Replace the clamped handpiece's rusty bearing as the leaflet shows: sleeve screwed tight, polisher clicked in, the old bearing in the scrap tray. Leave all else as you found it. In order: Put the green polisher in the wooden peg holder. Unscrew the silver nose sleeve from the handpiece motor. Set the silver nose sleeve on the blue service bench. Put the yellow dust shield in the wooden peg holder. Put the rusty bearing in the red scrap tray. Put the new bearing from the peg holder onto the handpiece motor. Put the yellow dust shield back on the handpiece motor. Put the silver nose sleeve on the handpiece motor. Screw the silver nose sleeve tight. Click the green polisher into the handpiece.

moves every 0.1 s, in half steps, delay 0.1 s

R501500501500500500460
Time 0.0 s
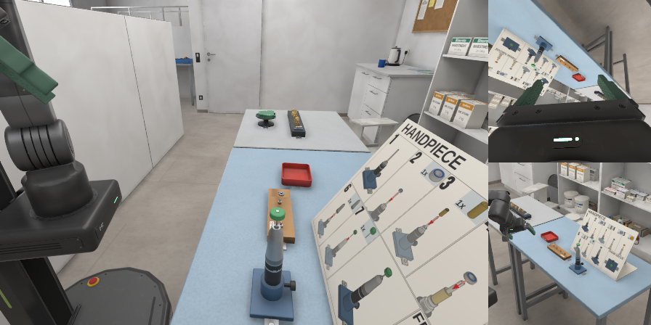C527 R433517337558579520438527573110e363454410

R513504499496496501460
R531512498490490501460
R555524497481480504460
R577534494472470505460
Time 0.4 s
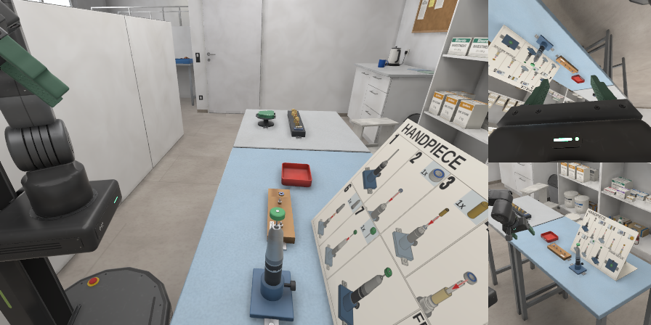C527 R440520336555581518432531566064e364453406

R587538493463458504472
R584538493456450506500
R575534492453444506500
R565528494456442506500
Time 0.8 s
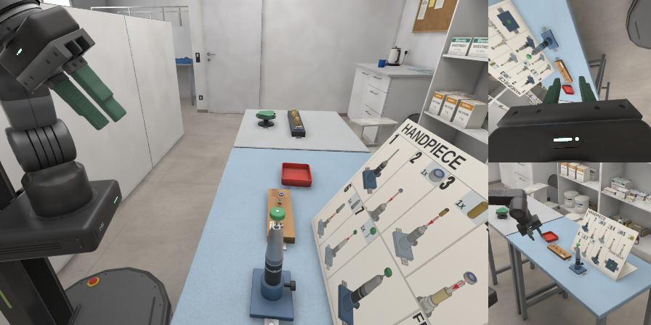C527 R457528335546588511413542526036e371453397

R558526492456442506500
R555524492456442506500
R554524493457442504500
R554524493459442506500
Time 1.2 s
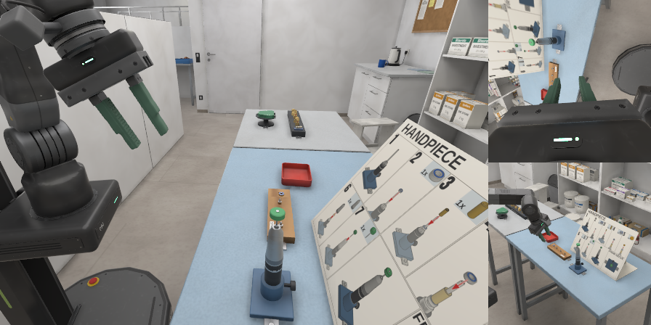C527 R470533333540592501412539473036e380453392

R555526492459440506500
R561526492460440504500
R565528491462440506500
R572534490462442506500
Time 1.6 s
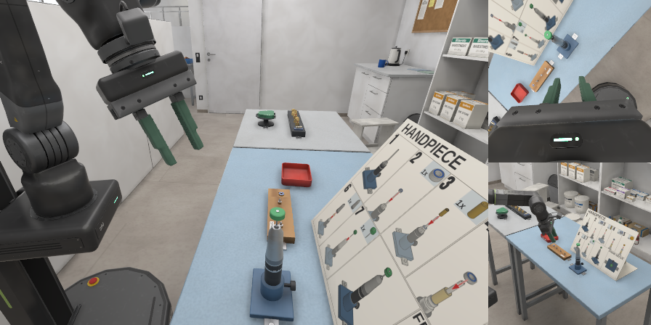C527 R483539331538592491433520428036e390455388

R572536490467448503500
R565534491474458502500
R550526492483472502500
R533518494490484501500
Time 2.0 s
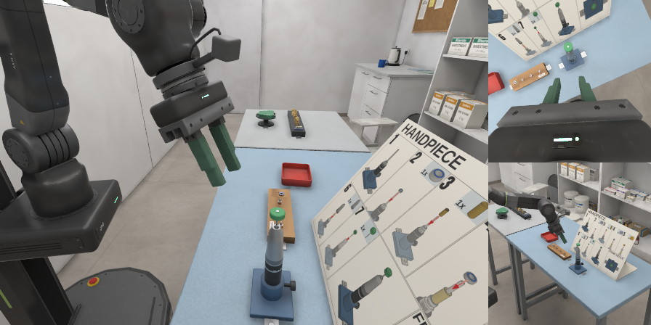C527 R497547329539591485459502409036e402458384

R516510496494492500500
hold
hold
R496498501499500499500
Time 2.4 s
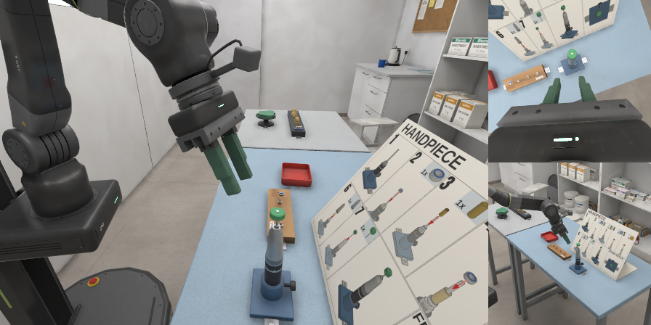C527 R500548328539591484463500407036e405459384

hold
R500500500
R512506492
R525512482
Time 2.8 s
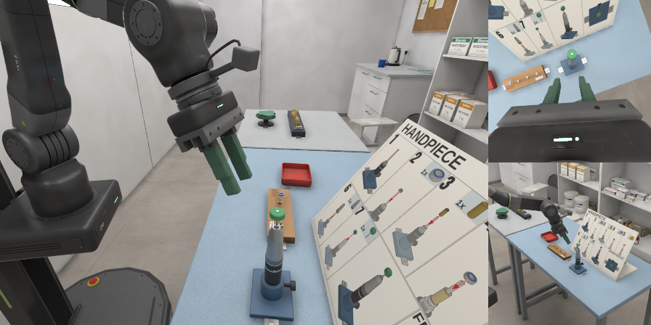C527 R501549327540590484463500407036e406459383

R533516477
R535520478
R535520478
R533522480
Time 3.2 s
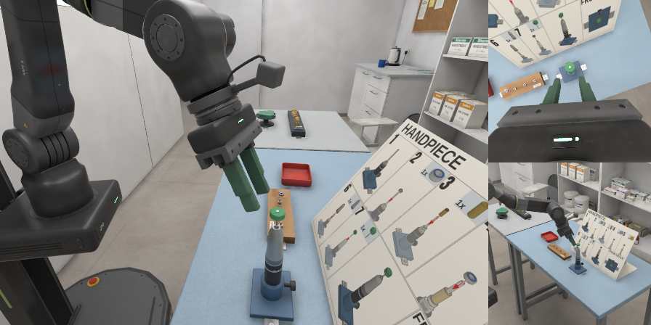C527 R508553322540590484463500407036e414463379

R527520485
R517516492
R507506496
hold
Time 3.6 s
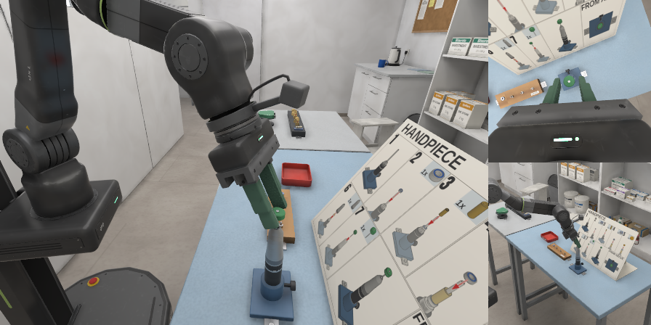C527 R513557320540590484463500407036e419466377

hold
R497498503500500500464
hold
hold
hold
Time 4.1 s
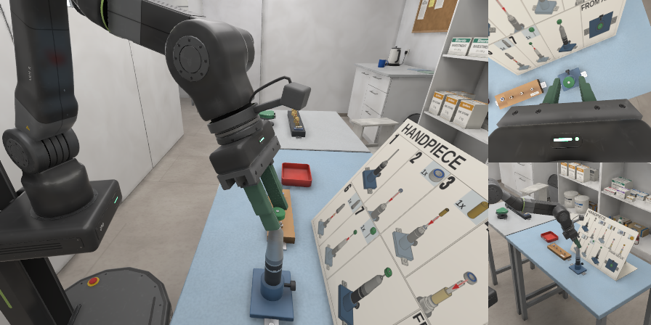C527 R513557320540590484463500407023e419466377

hold
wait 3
R496486501
R496474501
R496466501
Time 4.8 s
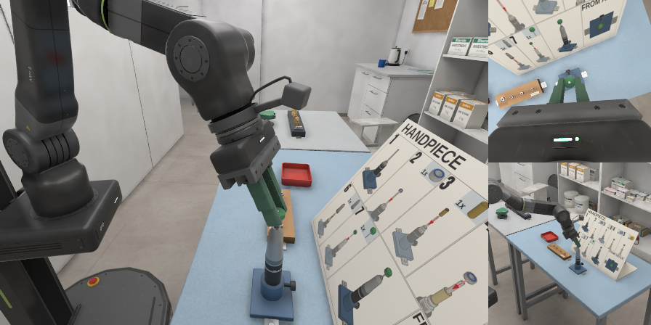C527 R513556320540590484463500407020e418466377

R498468504
R504462519500498500500
R506458538500494500500
R509470568500492500500
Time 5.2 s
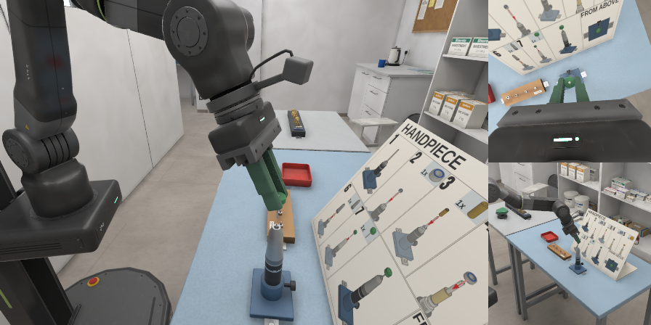C527 R514548322540590484464500407020e416464379

R514488594500490500500
R518504607500486500500
R516512608501484499500
R515522604501482499500
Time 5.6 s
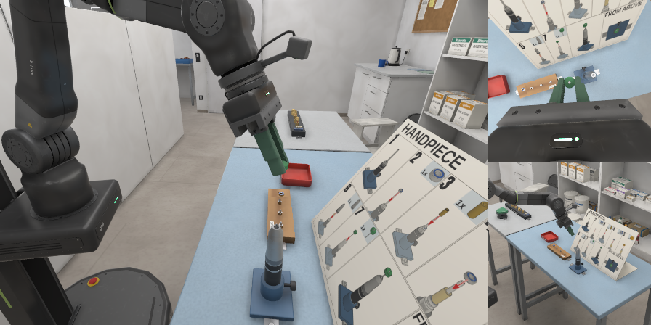C527 R517547342541590488472499404020e414462387

R515526604500482500500
R517532602500480500500
R515538601501478499500
R514544597501478499500
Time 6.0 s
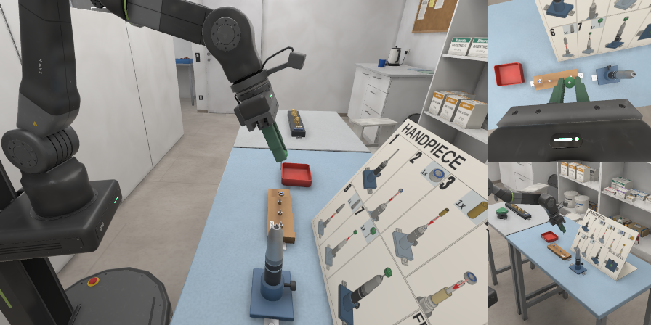C527 R520553364542590493486499401020e415462393

R514548594500480500500
R511558588500482500500
R512566580501484499500
R508576564501486499500
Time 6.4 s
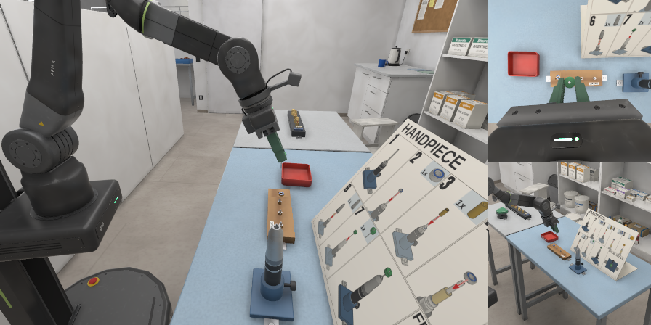C527 R523565384543590500500500400020e421465399

R506578550500490500500
R502572531500492500500
R501558516500494500500
R498540504
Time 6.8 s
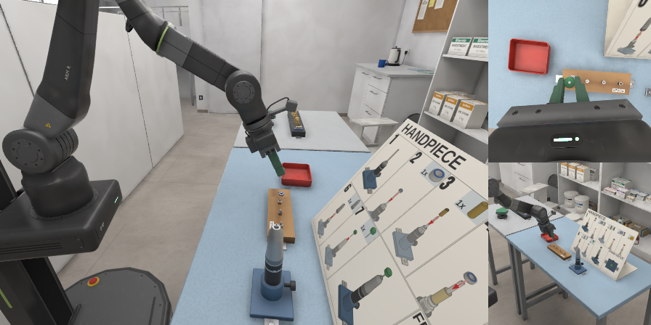C527 R525581393543590503508500400020e430470402

R499524501
R497510500
hold
hold
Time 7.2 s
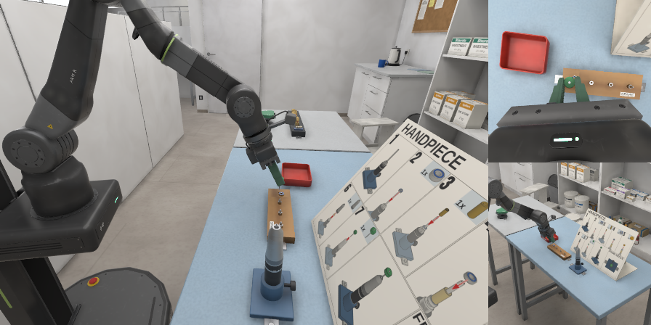C527 R525586393543590503508500400020e431471402

hold
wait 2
R497496500
hold
hold
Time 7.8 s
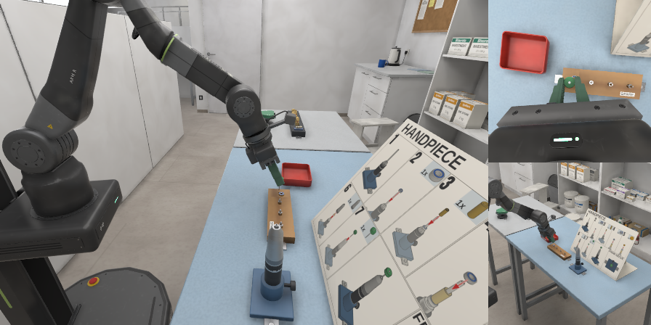C527 R525586393543590503508500400020e431471402

hold
R499504501
R500510500
R500512500
R499510499
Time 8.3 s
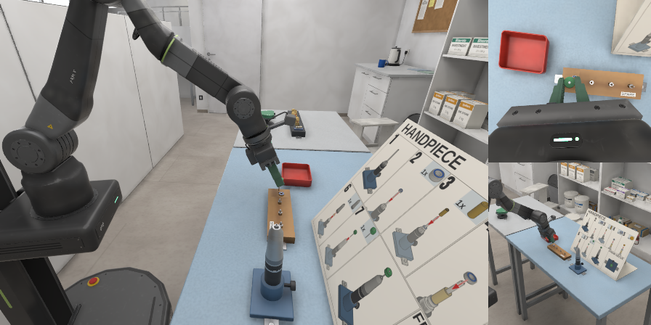C527 R525587393542590503508500400020e432472402

R497508500
R497506500
R497504500
hold
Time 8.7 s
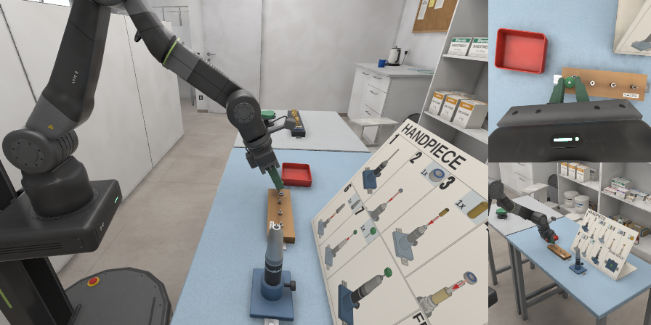C527 R525589393543590503508500400020e433473402

hold
hold
R499502501499500501500
R499506501494500503500
R499508501493500501500
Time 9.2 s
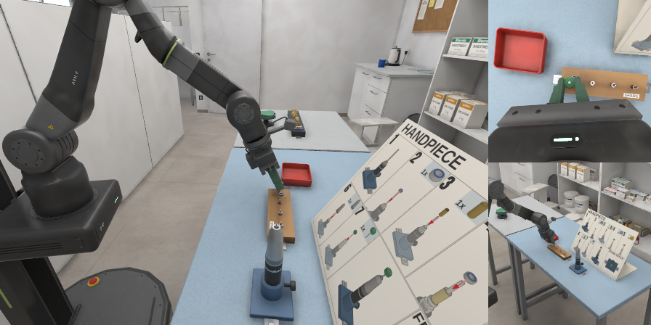C527 R525590393542591503508499400020e434473403

R499508501493500501500
R499504501
R499500501500500500516
hold
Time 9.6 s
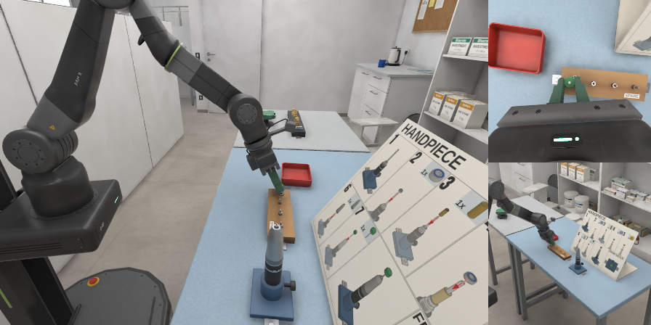C527 R525592394541591499508495400020e435474404

R497498500500500500500
hold
hold
hold
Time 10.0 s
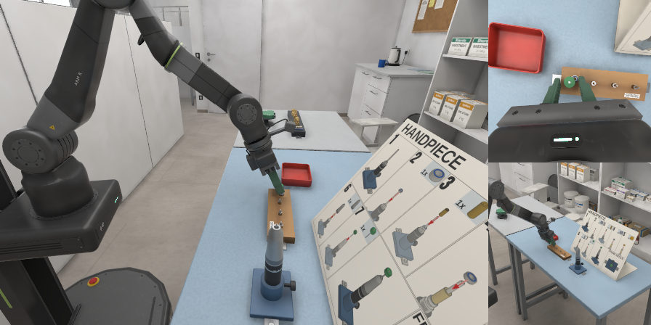C527 R525592394541591499508495400036e435474404

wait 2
R497476500500500500504
R499452499500502500500
R496430490500514503500
R494418476501528507500
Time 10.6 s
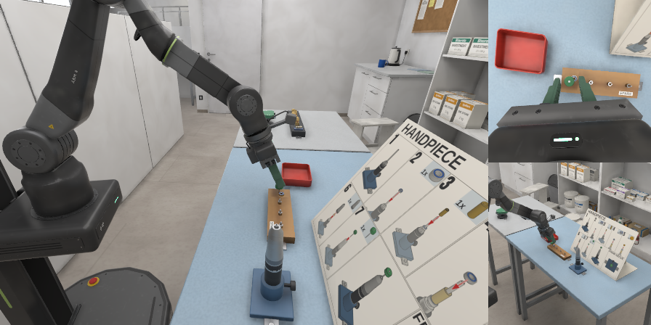C527 R525583393540591497504495400036e430471403

R490414454503540509500
R487420433502548511500
R483432420504558513500
R482444413507564513500
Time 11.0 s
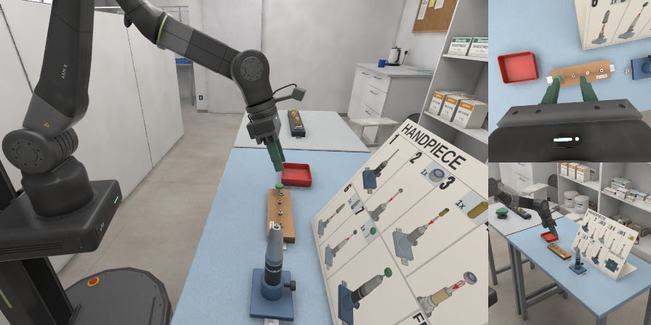C527 R522566380530594487470497405040e424467400

R481456416508568514500
R481464419509570513500
R481470422511570512500
R480472423511570509500
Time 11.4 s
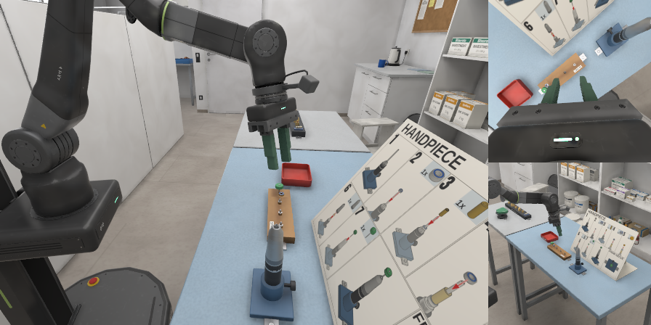C527 R519558362513598483427498432040e427469393

R483476423512570507500
R483480420515570505500
R483482412514568503500
R482484405516566502500
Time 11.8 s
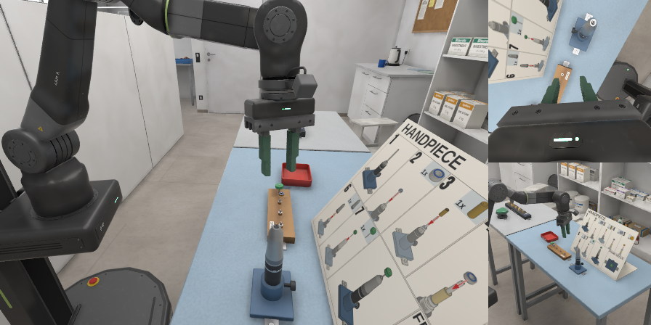C527 R516553344501599490403499478040e432472384

R482492402514558500500
R483502403510548499500
R487522422507538499500
R490542446506530497500
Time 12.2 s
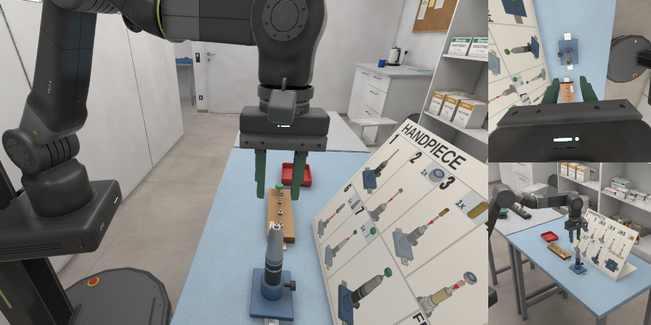C527 R513554324499600499401500515040e436478372

R495558474501516499500
R497566494
R497570503500500500500
R497564503
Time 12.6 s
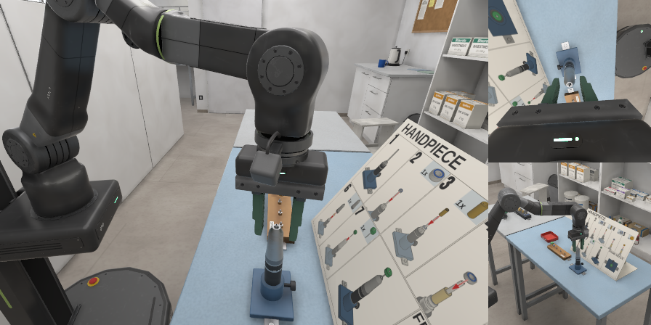C527 R513569320500600500403500522040e439482369

R497550500
R499532501
R497514503
R497504503
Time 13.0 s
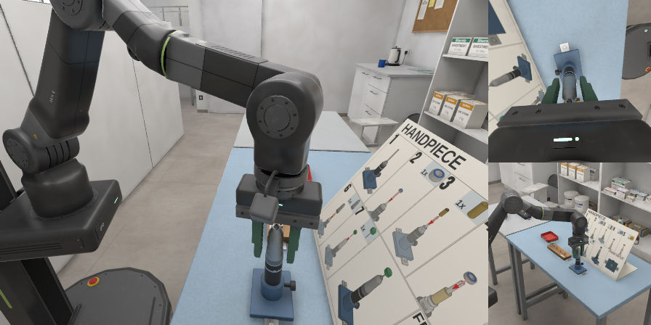C527 R513577320500600500403500522040e441484368

hold
hold
R499498501500500500460
hold
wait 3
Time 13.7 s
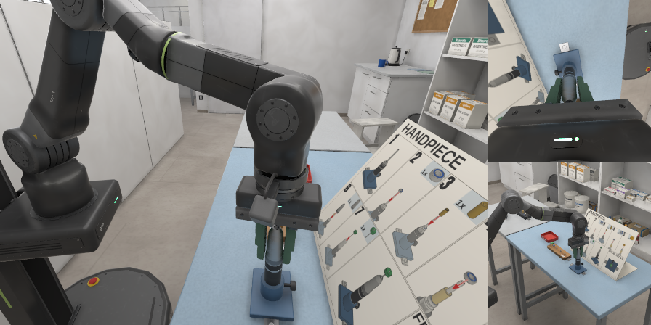C527 R513577320500600500403500522027e441484368

hold
R496498501499476499500
R496496501499434499500
R496496501500404500500
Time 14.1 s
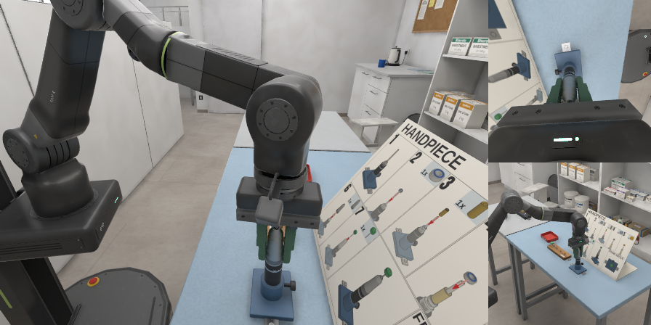C527 R513577320500600500400500501027e441484368

R496496501500394500500
R496496501500392500500
R496496501500392500500
R496496501500394500500
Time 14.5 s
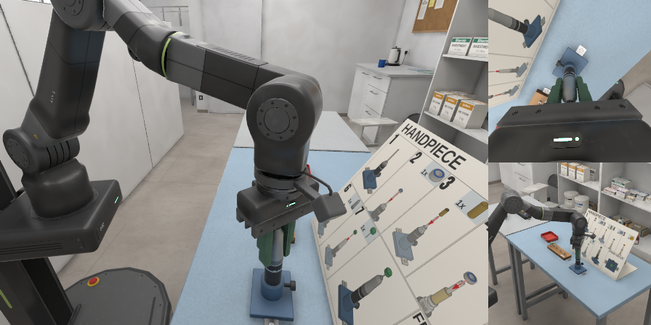C527 R513577320500600500429500430027e441484368

R496496501500394500500
R496496501500392500500
R496496501500392500500
R496496501500394500500
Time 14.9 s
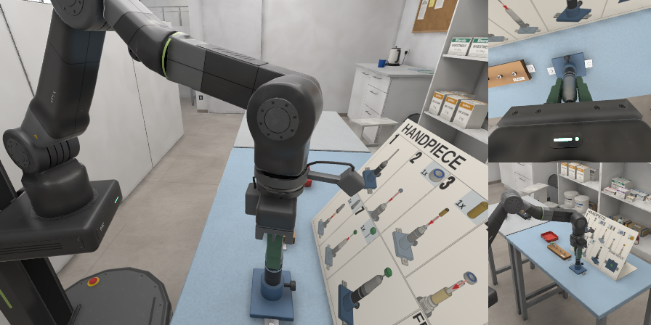C527 R513577320500600500499500400027e441484368

R496496501500394500500
R496496501500392500500
R496496501501392499500
R496496501501394499500
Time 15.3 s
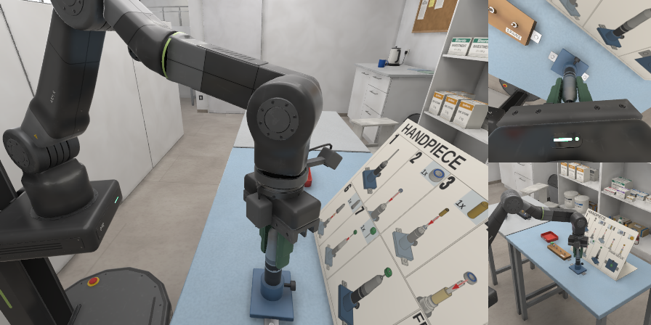C527 R513577320500600500570500429027e441484368

R496496501500394500500
R496496501499392499500
R496496501499392499500
R496496501499394499500
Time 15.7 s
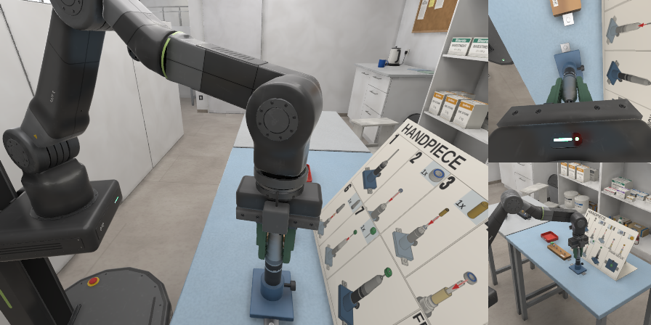C527 R513577320500600500600500499027e441484368

R496496501499394499500
R496496501500392500500
R496496501500392500500
R496496501500416500500
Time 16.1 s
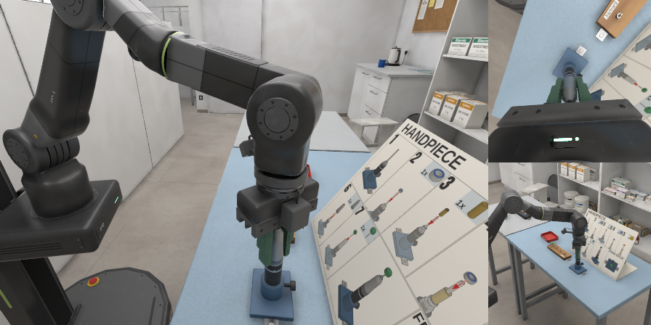C527 R513577320500600500571500570027e441484368

R496498501500458500500
hold
hold
R496498501500500500510
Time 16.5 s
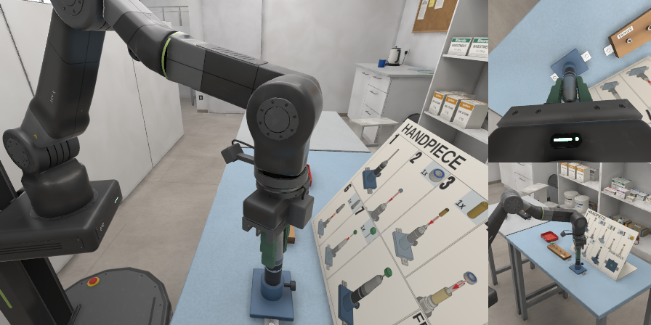C527 R513577320500600500557500582027e441484368

hold
hold
hold
hold
hold
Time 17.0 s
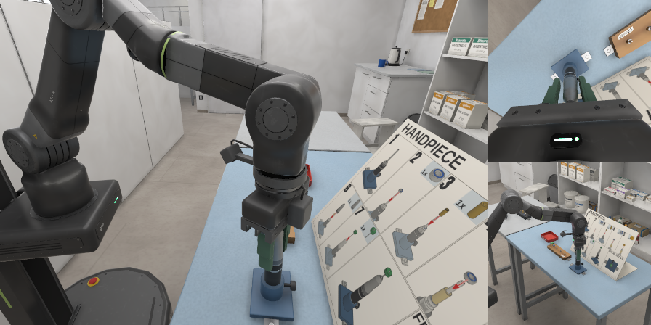C527 R512577320500600500557500582037e441484368

R499498501500508500500
R499496501500546500500
R499496501500588500500
R499498501500608500500
R497498503500612500500
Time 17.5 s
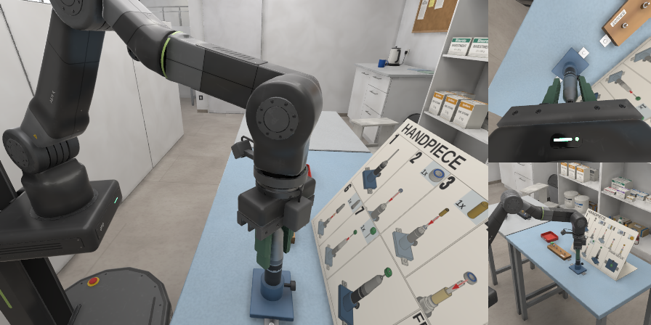C527 R513577320500600500587500550037e441484368

R497498503500612500500
R499498501500612500500
R499498501500612500500
R499498501499612501500
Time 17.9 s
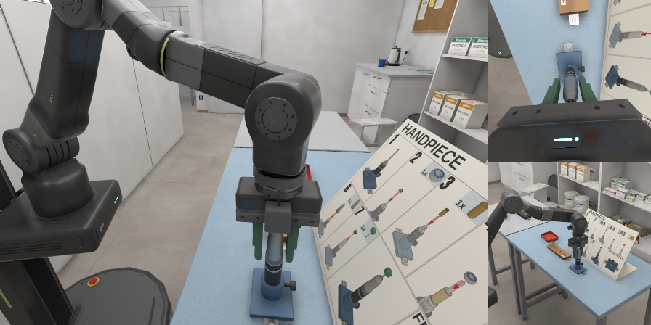C527 R513577320500600500595500470037e441483368

R497498503499612501500
R497498503500612500500
R499498501500612500500
R497498500500612500500
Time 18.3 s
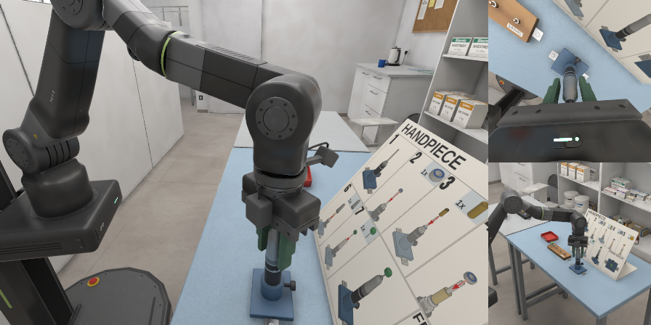C527 R513577320500600500541500409037e441483368

R499498501500612500500
R497498503500614500500
R497498503500614500500
R499498501500612500500
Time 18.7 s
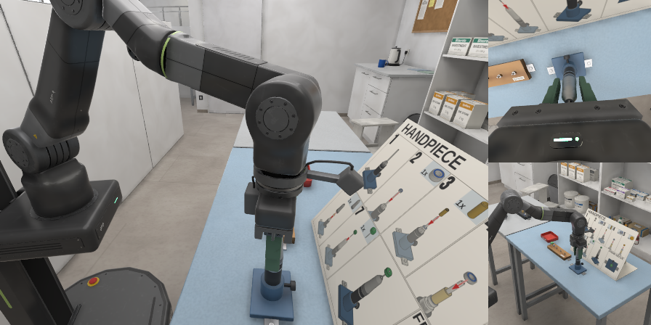C527 R513577320500600500459500409037e441483368

R499496501500612500500
R499498501500612500500
R499498501500612500500
R499498501500612500500
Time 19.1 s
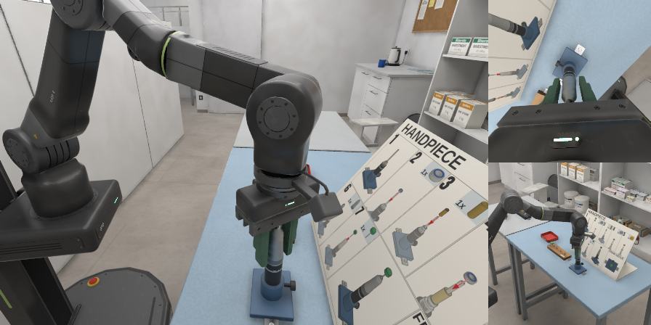C527 R513577320500600500405500469037e441484368

R497498503500612500500
R496498501500612500500
R497498500500612500500
R499498501500612500500
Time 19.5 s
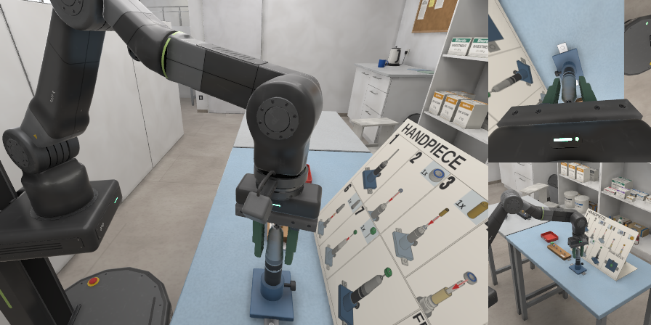C527 R513577320500600500413500549037e441484368

R499498501500612500500
R497498503500612500500
R497498503500612500500
R499498501499606501500
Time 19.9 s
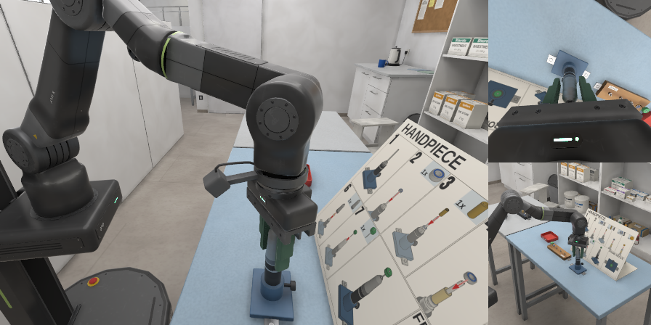C527 R513577320500600501478499598037e441484368

R499498501499566501500
R499498501499524499500
hold
hold
